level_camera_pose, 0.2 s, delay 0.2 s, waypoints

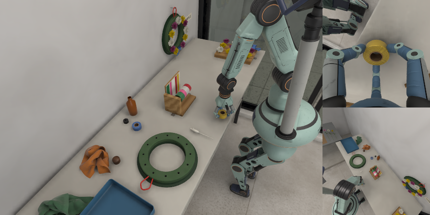R 280 919 868, 5 100 8, -89 1 46, 49, tips 0 -32 146, 28 16 146, -28 16 146. Base. Camera 1805, -6 69 72, 100 9 0
R570730467505600508411501546049t500500500i500500500m500500500 B500500500

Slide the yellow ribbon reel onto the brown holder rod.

R566712468497600500411498545034t500516494i481489492m520489492
